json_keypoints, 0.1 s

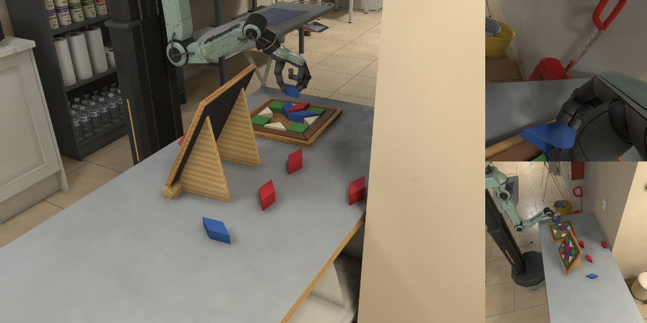R 486 103 91, 0 1 -100, 77 64 1, 36, tips 19 28 148, 31 82 150, 8 83 150, -14 50 70. Base. Camera 1323 -1398 755, -51 71 -49, 83 56 -5
{"arm": {"points": [486.1, 102.1, 211.3, 464.6, 85.5, 91.1, 507.6, 121.4, 91.6], "thumb": [19.4, 27.7, 148.4], "index": [31.3, 82.5, 150.4], "middle": [8.0, 83.3, 150.0], "ring": [-13.6, 49.6, 70.3]}, "base": [0.0, 0.0, 0.000]}

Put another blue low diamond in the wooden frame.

{"arm": {"points": [510.6, 47.8, 215.3, 492.0, 38.6, 95.3, 529.0, 57.7, 95.3], "thumb": [20.4, 38.6, 146.2], "index": [29.8, 76.2, 148.2], "middle": [7.8, 78.6, 148.8], "ring": [-13.6, 50.3, 68.7]}}
